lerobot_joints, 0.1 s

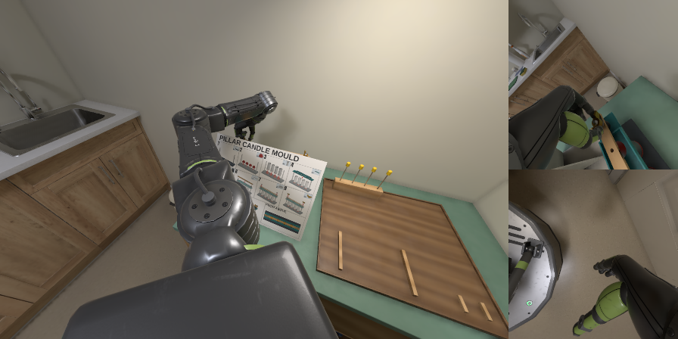R joints 19 27 -108 29 106 -22 21, 122 -332 438, -71 23 -67, 61 -28 -74, 96, tips 15 -12 123, 21 106 124, 4 106 125, -13 107 122, -28 104 102. L joints 100 100 -100 77 54 -102 109, 209 750 998, 0 -1 -100, 70 -71 1, 7, tips 15 -31 124, 15 -62 125, 7 -43 73, -10 -41 66, -22 -40 59. Torso joints 451. Base. Head 73 42. Camera 45 82 1428, 22 71 -67, 96 -29 0
{"right_j1.pos": 19.3, "right_j2.pos": 27.1, "right_j3.pos": -107.7, "right_j4.pos": 29.0, "right_j5.pos": 106.4, "right_j6.pos": -22.1, "right_j7.pos": 20.6, "right_grip.pos": 100, "right_thumb_x.pos": 15.0, "right_thumb_y.pos": -12.1, "right_thumb_z.pos": 123.1, "right_index_x.pos": 21.1, "right_index_y.pos": 105.7, "right_index_z.pos": 124.2, "right_middle_x.pos": 4.0, "right_middle_y.pos": 106.4, "right_middle_z.pos": 125.3, "right_ring_x.pos": -12.5, "right_ring_y.pos": 106.7, "right_ring_z.pos": 121.6, "right_little_x.pos": -28.1, "right_little_y.pos": 104.4, "right_little_z.pos": 102.2, "left_j1.pos": 99.7, "left_j2.pos": 99.6, "left_j3.pos": -100.1, "left_j4.pos": 77.2, "left_j5.pos": 54.1, "left_j6.pos": -102.5, "left_j7.pos": 108.9, "left_grip.pos": 7, "left_thumb_x.pos": 15.5, "left_thumb_y.pos": -31.2, "left_thumb_z.pos": 123.7, "left_index_x.pos": 15.5, "left_index_y.pos": -62.1, "left_index_z.pos": 124.9, "left_middle_x.pos": 6.5, "left_middle_y.pos": -43.3, "left_middle_z.pos": 73.5, "left_ring_x.pos": -9.8, "left_ring_y.pos": -40.6, "left_ring_z.pos": 65.5, "left_little_x.pos": -21.7, "left_little_y.pos": -39.6, "left_little_z.pos": 59.0, "t1.pos": 451.4, "forward.pos": 0.0, "left.pos": 0.0, "turn_left.pos": 0.0, "pan.pos": 72.9, "tilt.pos": 41.8}

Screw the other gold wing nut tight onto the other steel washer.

{"right_j1.pos": 19.6, "right_j2.pos": 27.4, "right_j3.pos": -108.2, "right_j4.pos": 29.7, "right_j5.pos": 106.0, "right_j6.pos": -22.0, "right_j7.pos": 21.4, "right_grip.pos": 100, "right_thumb_x.pos": 14.9, "right_thumb_y.pos": -12.0, "right_thumb_z.pos": 123.1, "right_index_x.pos": 21.1, "right_index_y.pos": 105.6, "right_index_z.pos": 124.3, "right_middle_x.pos": 3.9, "right_middle_y.pos": 106.3, "right_middle_z.pos": 125.3, "right_ring_x.pos": -12.6, "right_ring_y.pos": 106.7, "right_ring_z.pos": 121.6, "right_little_x.pos": -28.2, "right_little_y.pos": 104.3, "right_little_z.pos": 102.2, "left_j1.pos": 102.0, "left_j2.pos": 103.2, "left_j3.pos": -100.9, "left_j4.pos": 82.4, "left_j5.pos": 51.1, "left_j6.pos": -98.9, "left_j7.pos": 101.9, "left_grip.pos": 0, "left_thumb_x.pos": 15.4, "left_thumb_y.pos": -35.8, "left_thumb_z.pos": 122.9, "left_index_x.pos": 16.0, "left_index_y.pos": -56.5, "left_index_z.pos": 123.7, "left_middle_x.pos": 6.0, "left_middle_y.pos": -43.3, "left_middle_z.pos": 72.1, "left_ring_x.pos": -9.8, "left_ring_y.pos": -40.0, "left_ring_z.pos": 64.2, "left_little_x.pos": -21.4, "left_little_y.pos": -39.5, "left_little_z.pos": 58.8, "t1.pos": 450.7, "forward.pos": 0.0, "left.pos": -0.1, "turn_left.pos": 0.0, "pan.pos": 72.9, "tilt.pos": 41.8}
